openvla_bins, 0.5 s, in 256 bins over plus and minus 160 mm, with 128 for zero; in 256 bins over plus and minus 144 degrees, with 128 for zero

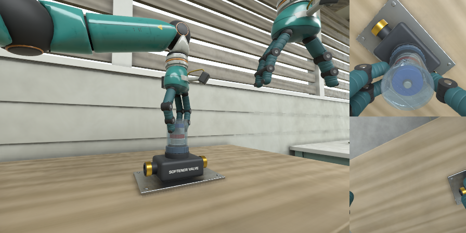R 253 -77 289, 0 100 -5, -100 -1 -4, 126, tips 0 -75 146, 12 74 147, -12 74 147. L 5 25 356, 0 100 -5, -41 -4 -91, 44, tips 0 32 145, 12 -30 146, -12 -29 146. Base. Camera 982, 0 -100 5

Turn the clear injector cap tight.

128 128 128 128 128 128 255 128 128 128 128 128 128 128 128 128 128 128 128 128 128 128 109 128 144 131 128 112 131 128 113 131 128 128 128
